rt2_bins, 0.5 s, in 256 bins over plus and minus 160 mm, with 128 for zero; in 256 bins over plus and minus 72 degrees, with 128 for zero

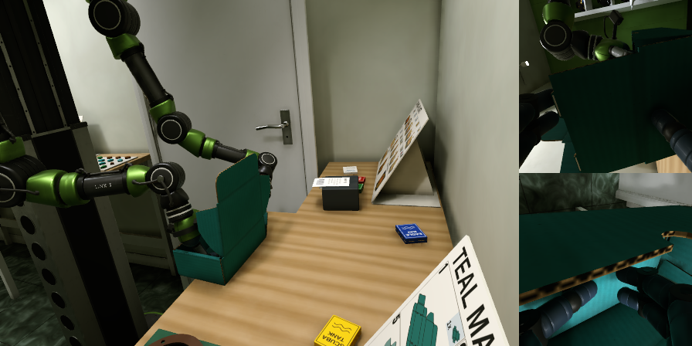R 472 -5 826, 28 53 -80, -12 84 52, 17, tips 0 -16 144, 12 18 147, -12 18 146. L 472 154 896, 3 -98 19, 24 -18 -95, 87, tips 0 53 145, 12 -51 147, -12 -52 147. Base. Camera 894 -593 1247, -41 86 -31, 91 39 -13

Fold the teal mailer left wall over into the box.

0 128 129 128 128 128 128 149 128 128 128 128 128 128 128 128 128 129 115 120 140 127 124 133 128 117 128 128 137 128 128 138 128 128 128 128
